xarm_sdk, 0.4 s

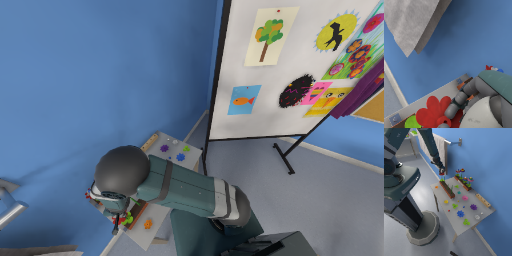R 236 463 169, -9 -12 -99, 43 89 -15, 4, tips 18 32 107, 19 59 108, 7 44 64. Base. Camera 15 148 962, 64 -21 -74, -32 -95 0
arm.set_servo_cartesian([236.1, 463.3, 169.1, -171.6, -1.8, 153.9])
arm.set_gripper_position(37)
arm.move_thumb(18.3, 32.5, 106.7)
arm.move_index(18.7, 58.8, 108.3)
arm.move_middle(6.7, 44.4, 64.4)
base.move(0.0, 0.0, 0.0)

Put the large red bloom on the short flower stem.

arm.set_servo_cartesian([235.7, 462.9, 157.7, -171.8, -1.9, 154.0])
arm.set_gripper_position(4)
arm.move_thumb(18.4, 35.0, 105.1)
arm.move_index(19.3, 55.4, 106.2)
arm.move_middle(6.7, 43.9, 65.0)
